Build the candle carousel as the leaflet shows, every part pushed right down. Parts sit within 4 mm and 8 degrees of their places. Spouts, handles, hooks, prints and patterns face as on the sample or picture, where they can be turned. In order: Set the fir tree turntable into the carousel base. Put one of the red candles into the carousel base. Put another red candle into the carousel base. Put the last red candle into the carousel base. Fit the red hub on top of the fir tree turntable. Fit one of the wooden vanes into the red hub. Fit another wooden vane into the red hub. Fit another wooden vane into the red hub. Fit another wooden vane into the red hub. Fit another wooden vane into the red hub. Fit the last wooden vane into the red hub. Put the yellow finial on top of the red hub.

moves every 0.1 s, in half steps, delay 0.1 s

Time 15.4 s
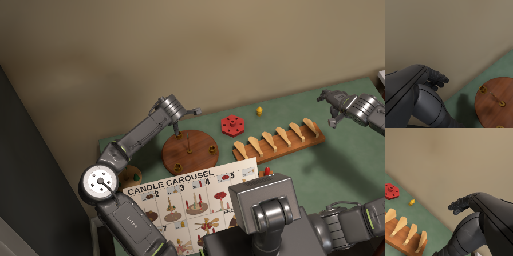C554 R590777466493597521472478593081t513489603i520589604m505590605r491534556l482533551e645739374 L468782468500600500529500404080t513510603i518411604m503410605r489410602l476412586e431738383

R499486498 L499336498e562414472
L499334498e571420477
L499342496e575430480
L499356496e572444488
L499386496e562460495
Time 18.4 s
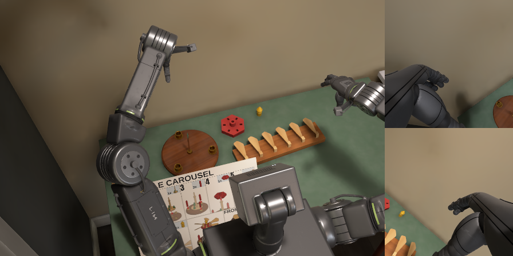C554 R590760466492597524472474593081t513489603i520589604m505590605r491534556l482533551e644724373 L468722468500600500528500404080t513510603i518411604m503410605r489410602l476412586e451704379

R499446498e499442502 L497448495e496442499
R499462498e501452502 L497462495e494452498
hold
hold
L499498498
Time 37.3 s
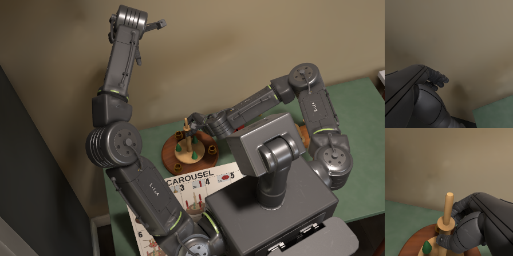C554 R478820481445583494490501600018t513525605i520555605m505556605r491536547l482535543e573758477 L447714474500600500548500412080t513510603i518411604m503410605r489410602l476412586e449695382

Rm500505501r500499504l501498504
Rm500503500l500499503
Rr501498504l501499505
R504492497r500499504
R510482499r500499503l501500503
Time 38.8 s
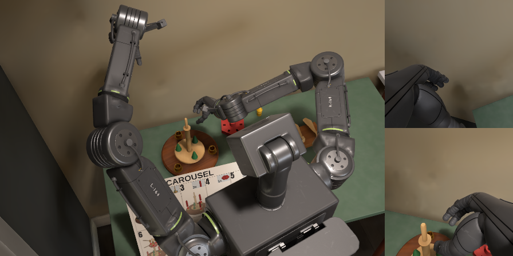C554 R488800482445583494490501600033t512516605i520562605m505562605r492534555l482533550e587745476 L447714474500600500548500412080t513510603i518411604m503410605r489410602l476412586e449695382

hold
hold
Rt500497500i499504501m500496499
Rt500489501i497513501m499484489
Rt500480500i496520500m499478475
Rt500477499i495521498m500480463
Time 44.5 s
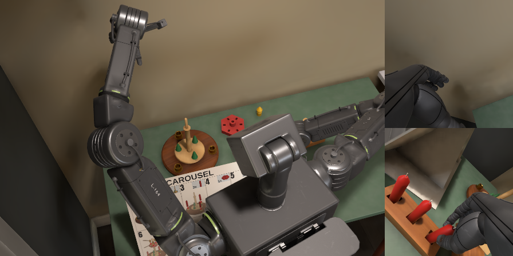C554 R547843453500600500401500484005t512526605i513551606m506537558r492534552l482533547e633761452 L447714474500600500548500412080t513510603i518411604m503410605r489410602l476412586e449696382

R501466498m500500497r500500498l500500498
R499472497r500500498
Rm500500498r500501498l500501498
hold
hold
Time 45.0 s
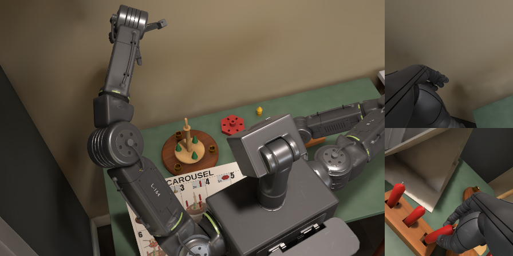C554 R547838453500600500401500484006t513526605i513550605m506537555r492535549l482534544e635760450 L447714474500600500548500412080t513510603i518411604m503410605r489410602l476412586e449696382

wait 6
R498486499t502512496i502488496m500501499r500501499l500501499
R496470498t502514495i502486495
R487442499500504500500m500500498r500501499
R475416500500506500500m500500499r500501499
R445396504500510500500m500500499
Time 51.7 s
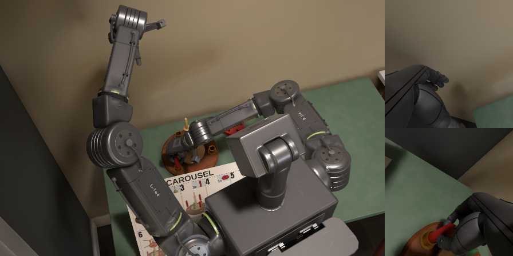C554 R466840463499600501402499519010t513523604i513554606m506538553r492536548l482535543e560772473 L447714474500600500548500412080t513510603i518411604m503410605r489410602l476412586e449696382

R501496498t500498500m500500505r500498505
R501486498m500500505r500499503l501498503
R501472498m499500505r500498503l501499503
R501454498m500500502r500499503l501499503
R501438498t500497501i500503500m500500502
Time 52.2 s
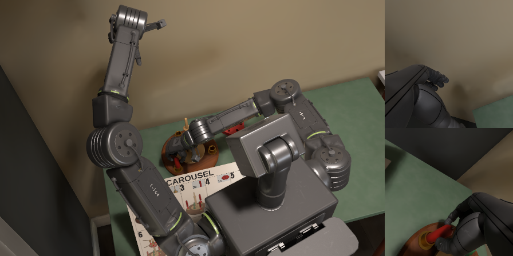C554 R466836463499600501402499519014t513521604i513557606m505537560r492534553l482533548e560770474 L447714474500600500548500412080t513510603i518411604m503410605r489410602l476412586e449696382

R501420498500496500500e504448509
R501404498500492500500r500500501l500500501
R505380498500486500500t500499500m500500501
R513358501500480500500m500499502
R534346505500470500500
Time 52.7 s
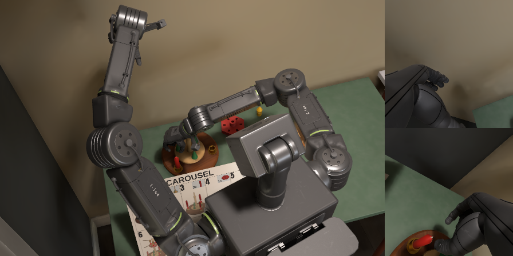C554 R467817463499600501401499513018t513518605i513560606m506537562r492534555l482533550e563758476 L447714474500600500548500412080t513510603i518411604m503410605r489410602l476412586e449696382

R557352508500462500500
R593394517500458500500e599456506
R626444524498456499500e624486502
R649498524498456499500e637514495
R658534520498458499500
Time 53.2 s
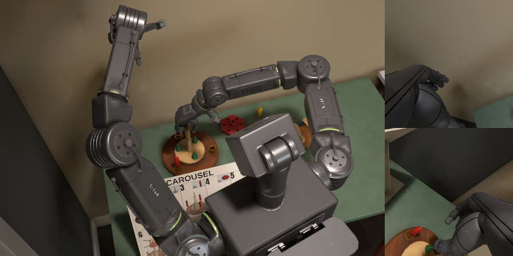C554 R484799467499600501401499487018t513518605i513560606m506536563r492534555l482533550e582750477 L447714474500600500548500412080t513510603i518411604m503410605r489410602l476412586e449695382

R659556505498460499500
R659566489499462497500
R653568470499462497500
R649570452499462497500
R644570433499464497500
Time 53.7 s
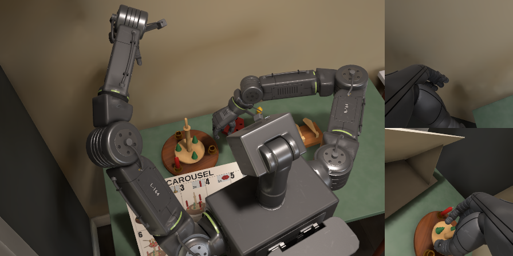C554 R515810465499600501408499462018t513518605i513560606m506536563r492534555l482533550e609758470 L447714474500600500548500412080t513510603i518411604m503410605r489410602l476412586e449695382

R636570417499466497500
R628568404499468497500
R620570397499470497500
R604572402498474499500
R586572415498478499500
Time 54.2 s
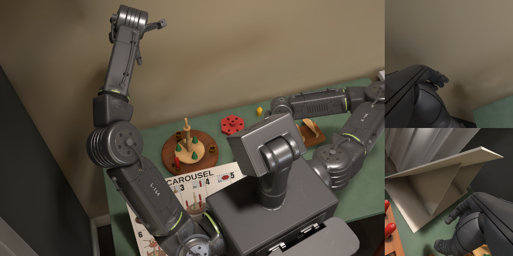C554 R539824448499600501418500443018t513518605i513560606m506536563r492534555l482533550e628762457 L447714474500600500548500412080t513510603i518411604m503410605r489410602l476412586e449695382

R559564439498484499500
R537550461
R518532480501494498500
hold
hold
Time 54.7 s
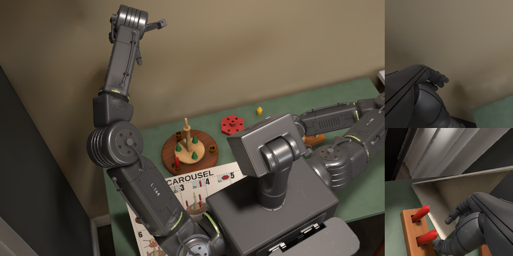C554 R547833441499600500422500437018t513518605i513560606m506536563r492534555l482533550e633763452 L447714474500600500548500412080t513510603i518411604m503410605r489410602l476412586e449695382

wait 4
R497498496
hold
hold
hold
R496512498
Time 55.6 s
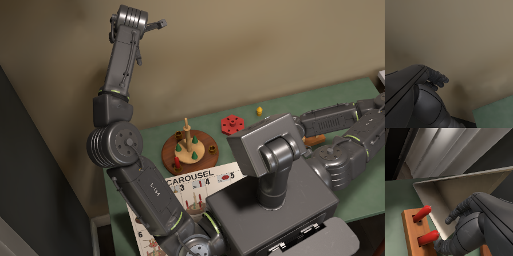C554 R547833440500600501422500437018t513518605i513560606m506536563r492534555l482533550e632763452 L447714474500600500548500412080t513510603i518411604m503410605r489410602l476412586e449695382

R496524498
R496538498498500499500e481510517
R497546496
R499546497
R499540497
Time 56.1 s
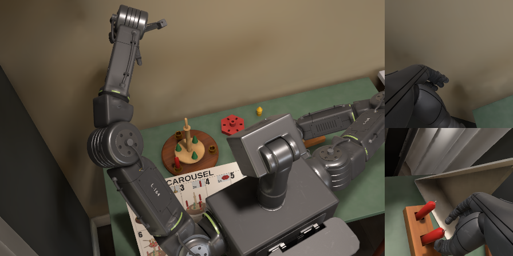C554 R546840440500600500422500437018t513518605i513560606m506536563r492534555l482533550e630765455 L447714474500600500548500412080t513510603i518411604m503410605r489410602l476412586e449696382

R501528498
hold
hold
R499500497t500504500i499496500
Rt500506500i500494500
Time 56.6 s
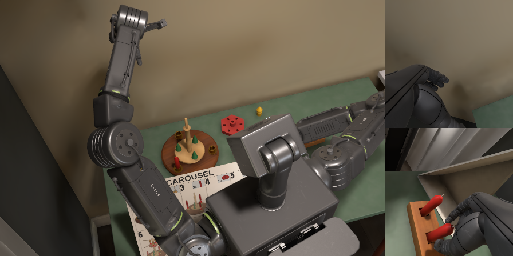C554 R547844440500600500422500437017t513519605i513559606m506536563r492534555l482533550e629767456 L447714474500600500548500412080t513510603i518411604m503410605r489410602l476412586e449696382

Rt500506500i500494500
Rt500505500i500493500
Rt500505500i500494500
Rt500505500i501493500
Rt500503499i501496499
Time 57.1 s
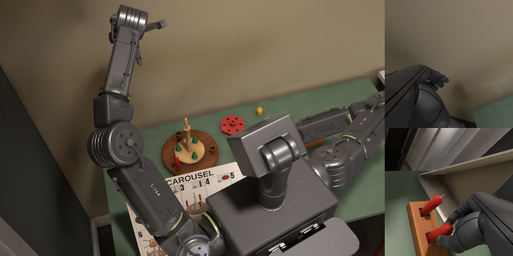C554 R547844440500600500422500437006t513525605i513552606m506536563r492534555l482533550e629767456 L447714474500600500548500412080t513510603i518411604m503410605r489410602l476412586e449696382

Rt500508497i501492497m500500498r500501499l500501499
R499498497t501509497i501492497m500500497r500500497l500500498
R499488497t501511497i501490497
R499476497m500500497r500500498l501500498
R499466497t501510498m500500497r500500498l501500498
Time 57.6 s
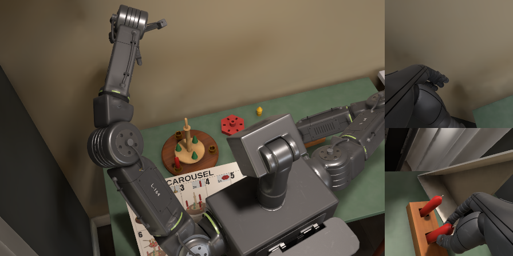C554 R547843440500600500422500437005t513526605i513551606m506537559r492534552l482533548e629766455 L447714474500600500548500412080t513510603i518411604m503410605r489410602l476412586e449696382

R499464497
R499472497m500500497r500500498l500500498
hold
hold
Rm500501498r499501499l500501499
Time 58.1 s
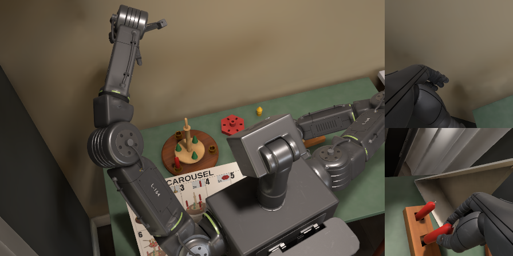C554 R546838440500600500422500437005t513526605i513551606m506537555r492534550l482533545e630765454 L447714474500600500548500412080t513510603i518411604m503410605r489410602l476412586e449696382

hold
hold
R497488501t502514495i503486495r500501499l500501499
R492476510500502500500t502515495i503485494m500500499
R479460534500506500500t502515495i503484494r500501498l500501499
R464452562500510500500
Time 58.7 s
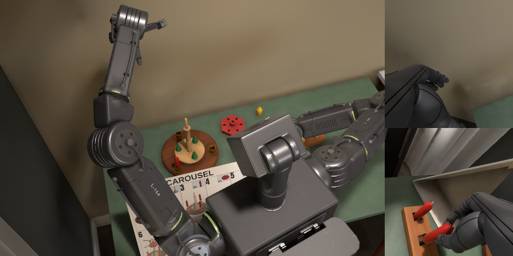C554 R545835442500600500422500438005t513526605i514550606m506538554r492535548l482535544e630764455 L447714474500600500548500412080t513510603i518411604m503410605r489410602l476412586e449696382

R445452595500512500500r500501499l500500499
R430456619500514500500e443490551
R418460633500516500500
R409464637502520501500
R398466631502522501500
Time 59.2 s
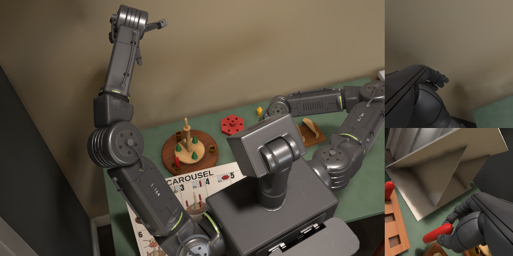C554 R533827464500600499416500445005t513526605i515550606m506538553r492536547l482535543e619763464 L447714474500600500548500412080t513510603i518411604m503410605r489410602l476412586e449696382

R389466624502522501500
R377466613502522501500e382500554
R367466601503524499500t503515495m500500499e370494550
R356466588503524499500e361492542
R349468575503524499500e352494533
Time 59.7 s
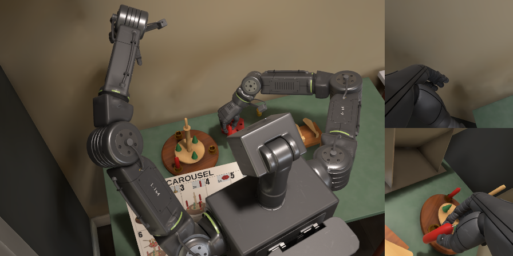C554 R509821487501600499409500459005t513526605i515550606m506538553r492536547l482535543e597762474 L447714474500600500548500412080t513510603i518411604m503410605r489410602l476412586e449696382

R344468560502522501500e350494520
R339474549504522502500e339494510
R338494541504524502500
R345520534504524502500
R375554525504522502500
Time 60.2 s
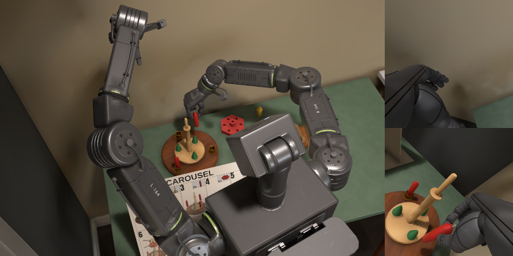C554 R478818498500600499404500473005t513526605i515550606m506538552r492536547l482535543e566762476 L447714474500600500548500412080t513510603i518411604m503410605r489410602l476412586e449696382

R410578515502518501500
R448580508t504515495
R476566503503508499500
R494542499
R501522498
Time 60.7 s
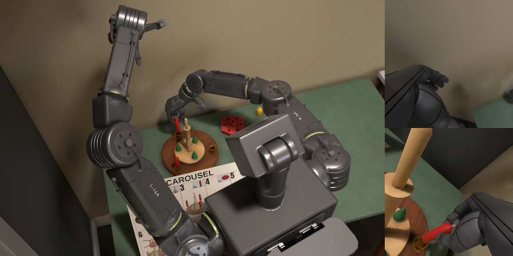C554 R466830500501600499402500481005t516526605i515550606m506538552r492536547l482535543e551771471 L447714474500600500548500412080t513510603i518411604m503410605r489410602l476412586e449696382

R501508498502502501500
R501502498
hold
hold
Rt500515495
hold
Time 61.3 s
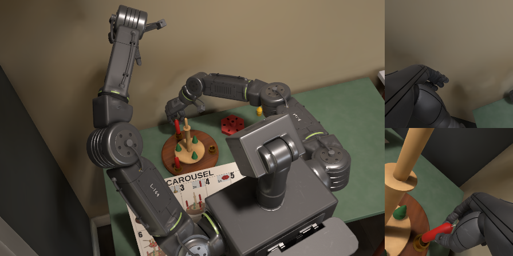C554 R466832500500600500402500482005t516526605i515550606m506538552r492536547l482535543e551771471 L447714474500600500548500412080t513510603i518411604m503410605r489410602l476412586e449696382

R504498497
R505498496
hold
hold
hold
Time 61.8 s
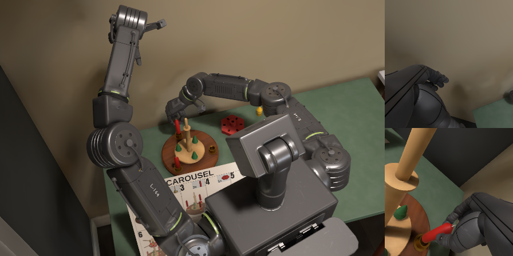C554 R466832500500600500402500482005t515526605i515550606m506538552r492536547l482535543e551771471 L447714474500600500548500412080t513510603i518411604m503410605r489410602l476412586e449696382

hold
R502502501504500505500
R503506504506500506500
R503510504506500506500
R502510501
R501510498
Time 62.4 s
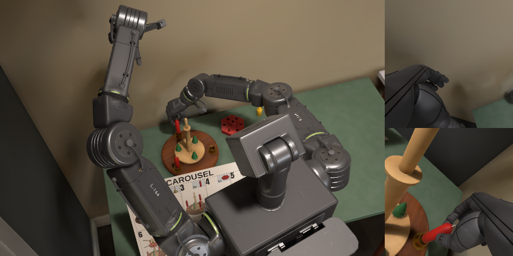C554 R466833501498600502402498482005t515526605i515550606m506538552r492536547l482535543e553772471 L447714474500600500548500412080t513510603i518411604m503410605r489410602l476412586e449696382

R502510496502500501500
R502512496
R502512496
hold
hold
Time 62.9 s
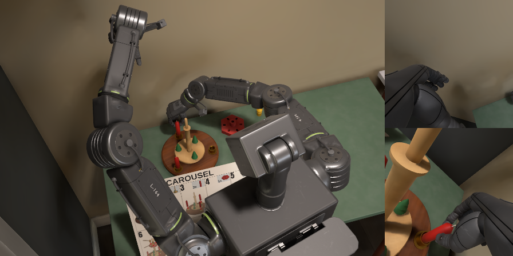C554 R466835501497600503402498482005t515526605i515550606m506538552r492536547l482535543e552774471 L447714474500600500548500412080t513510603i518411604m503410605r489410602l476412586e449696382

hold
R501504498t502518494i502481493m500500501
R501510498t503528488i504473486
R501514498t504532484i503468481e488504493
R502516496t505532484i500468480
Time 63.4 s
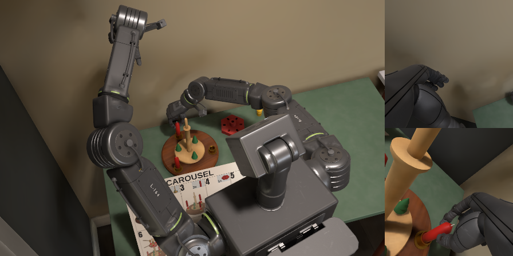C554 R466837501497600503402498481004t512527604i515549606m506538553r492536547l482535543e552774470 L447714474500600500548500412080t513510603i518411604m503410605r489410602l476412586e449696382

R502518496t508533484i505469482
R502520496m500500499
R501520498
R501518498
hold
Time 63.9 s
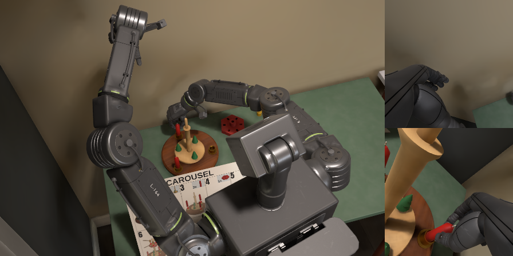C554 R466839501497600503402498481004t516527605i513549606m506538552r492536547l482535543e550775469 L447714474500600500548500412080t513510603i518411604m503410605r489410602l476412586e449696382

Rt503532484i507470483
hold
hold
R501504498t501517494i503483493
R501498498t500499500i500499500
Ri500501500
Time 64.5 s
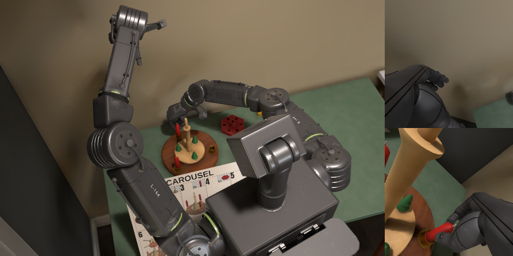C554 R466839501497600503402498481005t516527605i513550606m506538552r492536547l482535543e550775469 L447714474500600500548500412080t513510603i518411604m503410605r489410602l476412586e449696382

Rt500499500i500501500
Rt500499500i500502500
Rt500498500i500502500
Rt498495499i499507499m500499504r500498502l500500502
Ri500505499r500498503l500499503
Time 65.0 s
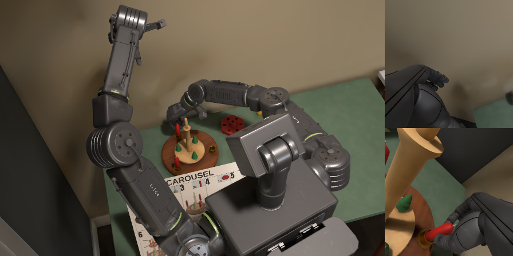C554 R466839501497600503402498481010t516523605i513553606m506538552r492536547l482535543e551775469 L447714474500600500548500412080t513510603i518411604m503410605r489410602l476412586e449696382

Rt497499500m500499507r500498504l501498505
R502494496r500499505
R502482496m499500505l500500502
R504468497m499500502r500501503l500500501
R503450499m500500502r500500502l500500501
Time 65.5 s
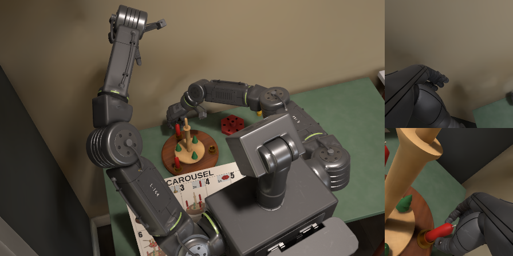C554 R466838501497600503402498482013t513521605i513558605m505536561r492533554l482533548e551774470 L447714474500600500548500412080t513510603i518411604m503410605r489410602l476412586e449696382

R508438498t500497500i500503501
R530432496497500501500r500500501l500500501
R562438495494498499500i500502500e571460525
R606452494492498498500e607464529
R641468493490496497500l501500501e632474525
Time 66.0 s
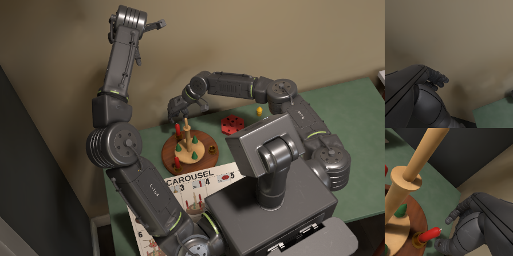C554 R471827501497600502402498481017t513519605i513560606m506536562r492534555l482533549e562767474 L447714474500600500548500412080t513510603i518411604m503410605r489410602l476412586e449695382

R664484492489496496500e654486511
R673494488486496497500e653494499
R675500480486496497500e654496486
R673504467484496496500e645496477
R668506448482494495500
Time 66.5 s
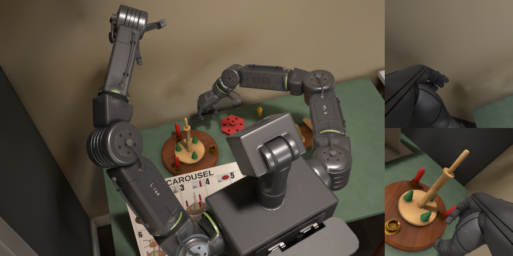C554 R502824499499600495402498479017t513518605i513560605m506536562r492534556l482533550e592765475 L447714474500600500548500412080t513510603i518411604m503410605r489410602l476412586e449695382

R660506428481494494500
R646506404481494494500
R630506384481494494500
R607506363481494494500
R587506349482494492500e589488442
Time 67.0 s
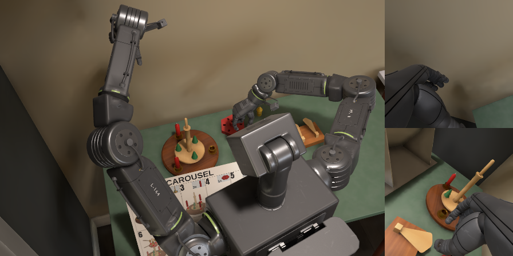C554 R531826483502599483403498476017t513518605i513560605m506536562r492534556l482533550e618764464 L447714474500600500548500412080t513510603i518411604m503410605r489410602l476412586e449696382

R566506338482494492500e572484448
R549506331483494493500e561490451
R538510327484496496500e546496457
R531512328486496497500
R524520340489496496500
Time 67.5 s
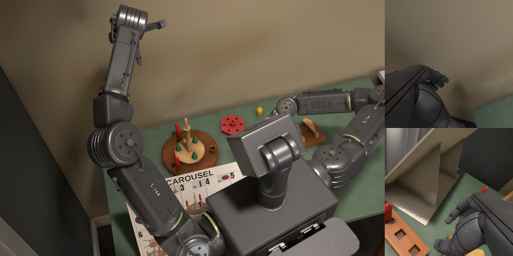C554 R543827452507596474404500473017t513518605i513560605m506536562r492534556l482533550e631762454 L447714474500600500548500412080t513510603i518411604m503410605r489410602l476412586e449696382

R520528360489496496500
R512532399
R508532436494498499500
hold
R502512483
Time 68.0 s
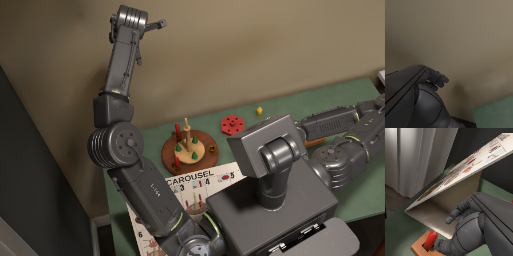C554 R547833430509594468404500472017t513518605i513560605m506536562r492534556l482533550e633764452 L447714474500600500548500412080t513510603i518411604m503410605r489410602l476412586e449696383

hold
hold
hold
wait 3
R496500498
hold
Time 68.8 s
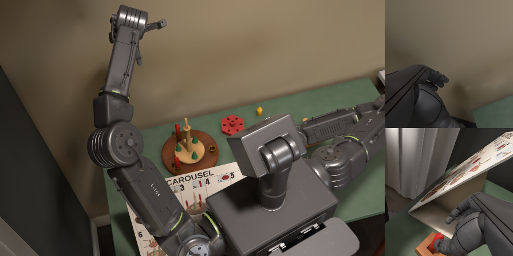C554 R547834428509594468404500471017t513518605i513560605m506536562r492534556l482533550e632764452 L447714474500600500548500412080t513510603i518411604m503410605r489410602l476412586e449696382

hold
hold
R499500497
R499510497498500499500
R497524496
R497536496
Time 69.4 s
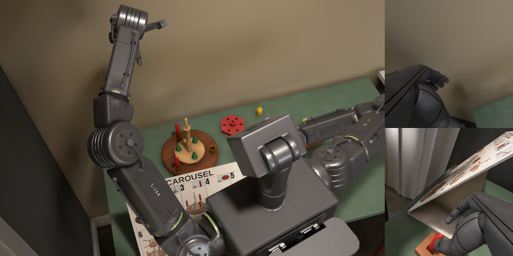C554 R547835429509594468404500471017t513518605i513560605m506536562r492534556l482533550e632765453 L447714474500600500548500412080t513510603i518411604m503410605r489410602l476412586e449696382

R499544497
R499544497
R500540496
R499526497
R499514497
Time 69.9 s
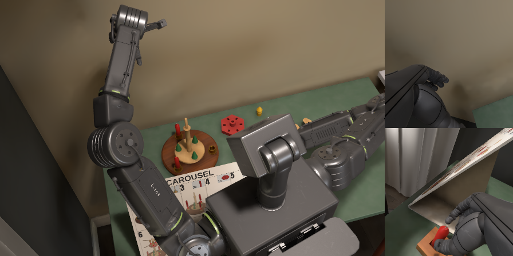C554 R546843428510594467404500471017t513518605i513560605m506536562r492534556l482533550e629768455 L447714474500600500548500412080t513510603i518411604m503410605r489410602l476412586e449696382

hold
Rt500504500i500498500
Rt500506500i500496500
hold
Rt500505500i500496500
